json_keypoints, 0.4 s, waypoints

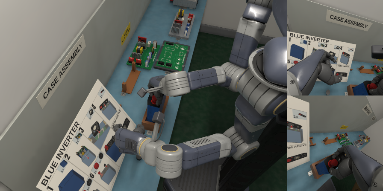R 360 55 201, 0 0 -100, 57 -82 0, 32, tips 14 24 124, 23 71 125, 6 71 125, -10 40 64, -22 40 56. L 406 235 251, 20 -74 -65, -96 -27 0, 32, tips 15 -14 124, 15 -79 126, 6 -44 74, -10 -40 66, -22 -39 60. Base. Camera 253 622 950, 16 -59 -79, -96 -29 2
{"right": {"points": [359.9, 55.1, 320.7, 345.5, 76.6, 200.7, 375.0, 33.8, 200.7], "thumb": [14.4, 23.6, 123.8], "index": [23.5, 70.5, 125.4], "middle": [6.1, 70.6, 124.7], "ring": [-9.8, 40.3, 63.9], "little": [-21.6, 39.9, 56.4]}, "left": {"points": [381.7, 323.0, 328.2, 380.5, 227.6, 250.8, 430.8, 241.4, 250.6], "thumb": [15.1, -14.1, 124.4], "index": [15.0, -78.9, 125.7], "middle": [6.4, -43.6, 74.1], "ring": [-10.0, -40.0, 66.1], "little": [-21.5, -38.9, 59.6]}, "base": [0.0, 0.0, 0.000]}

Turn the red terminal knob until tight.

{"right": {"points": [359.0, 54.4, 319.8, 344.4, 76.1, 199.8, 374.2, 32.9, 199.9], "thumb": [14.9, 23.1, 124.3], "index": [23.3, 70.4, 125.4], "middle": [6.0, 71.4, 124.7], "ring": [-9.8, 40.3, 66.2], "little": [-21.3, 39.6, 58.0]}, "left": {"points": [381.8, 322.8, 328.3, 380.5, 227.4, 250.9, 431.0, 241.3, 250.7], "thumb": [15.3, -13.9, 124.4], "middle": [6.2, -42.8, 73.4], "ring": [-10.3, -40.3, 66.1], "little": [-21.5, -39.1, 59.3]}, "base": [0.1, -0.1, 0.000]}
